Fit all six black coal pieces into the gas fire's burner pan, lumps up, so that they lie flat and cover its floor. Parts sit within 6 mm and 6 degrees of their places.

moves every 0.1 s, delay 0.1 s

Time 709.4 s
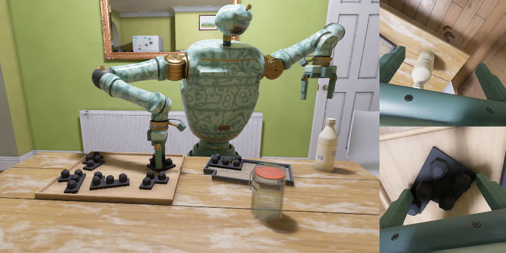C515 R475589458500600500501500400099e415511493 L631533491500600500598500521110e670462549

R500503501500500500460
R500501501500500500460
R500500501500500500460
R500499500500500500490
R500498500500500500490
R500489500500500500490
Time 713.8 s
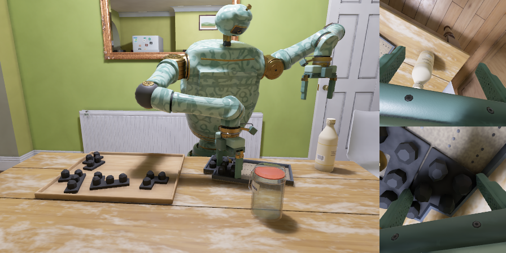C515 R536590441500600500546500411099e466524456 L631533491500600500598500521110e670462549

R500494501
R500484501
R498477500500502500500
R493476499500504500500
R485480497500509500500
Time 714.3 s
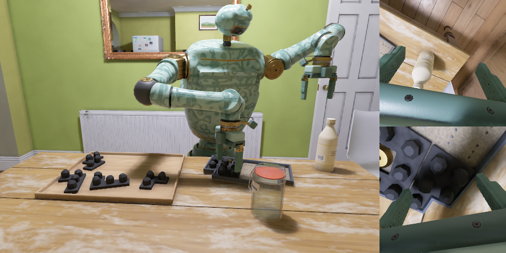C515 R536583441500600500544500410100e465521455 L631533491500600500598500521110e670462549

R476485494500515500500
R466491491500521500500
R456494489500528500500
R449497488500532500500
R447499487500532500500
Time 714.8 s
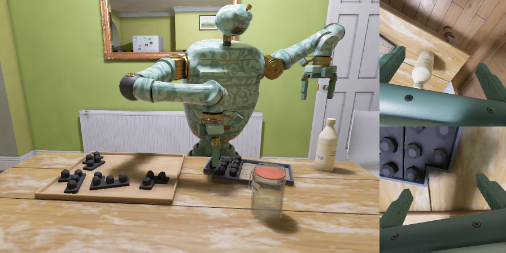C515 R521577437500600500514500401100e451517459 L631533491500600500598500521110e670462549

R448500486500532500500
R448502486500533500500
R448504486500533500500
R447507487500532500500
R452509488500529501500
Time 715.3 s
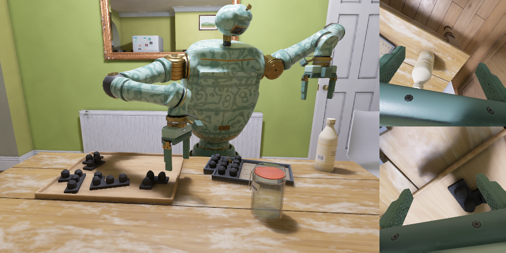C515 R490578429501600500449501414100e433517471 L631533491500600500598500521110e670462550

R461510490500525501500
R472508492500518500500
R482505495500511500500
R490502498499506500500
hold
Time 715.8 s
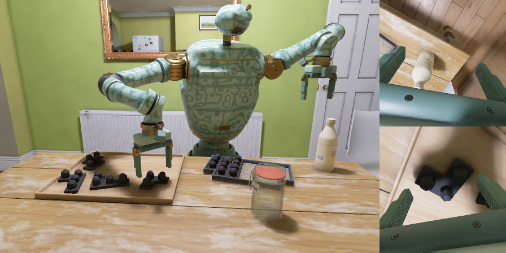C515 R474583425501600500422501437100e426517478 L631533491500600500598500521110e670462549

hold
hold
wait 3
R501500500
hold
hold
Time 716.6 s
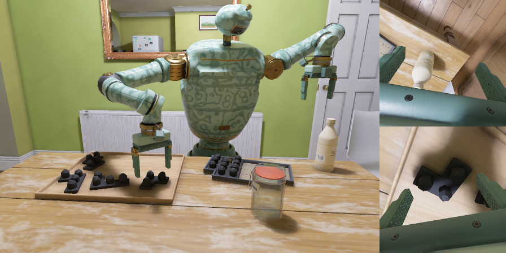C515 R474583424501600500422500438100e425517479 L631533491500600500598500521110e670462549

hold
R501504501501499501500
R502509501
R502512500
R501512500
R500511501
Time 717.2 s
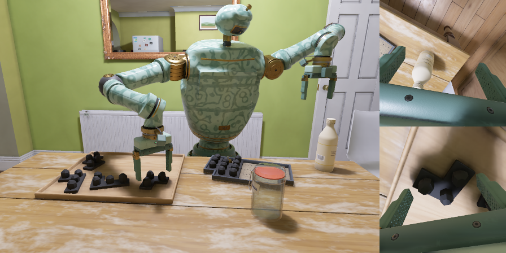C515 R474586424500600501422500437100e426519478 L631533491500600500598500521110e670462549

R500508501
R500505500
hold
hold
R500500501500499500460
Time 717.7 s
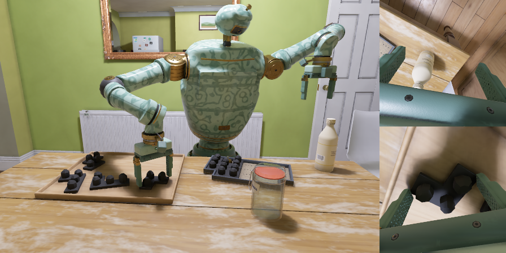C515 R474590425500600501422500437100e427520478 L631533491500600500598500521110e670462549

R500500501500499500460
R500500501500500500460
R500499500500500500490
R500497500500500500490
R500488501500500500490
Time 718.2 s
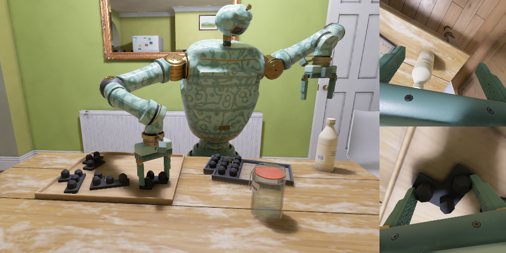C515 R474590425500600501423500437082e427520478 L631533491500600500598500521110e670462549

R500478501
R504470502
R510468504500501500500
R520473507500502500500
R530480510500502500500
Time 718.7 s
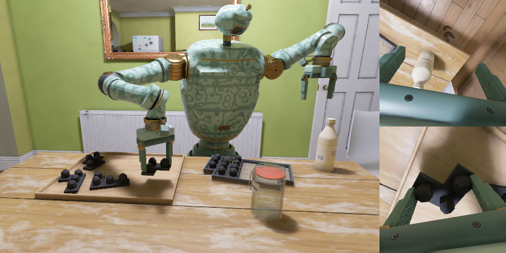C515 R477577426500600500422500438082e426516477 L631533491500600500598500521110e670462549

R541487514500503500500
R550492517500504500500
R554496518500504500500
R554499518500503500500
R553500519500503499500
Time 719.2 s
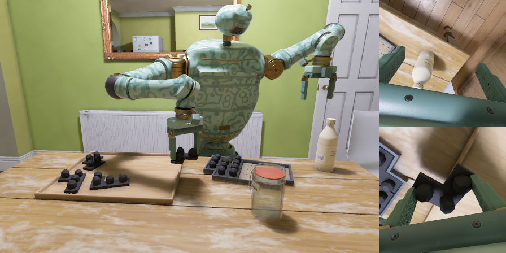C515 R502572434499600500418499443082e436517468 L631533491500600500598500521110e670462549

R554500519500504499500
R554500519500504500500e542513482
R554499518500504500500
R554499518500504499500e546505485
R553500518500503499500e547499487
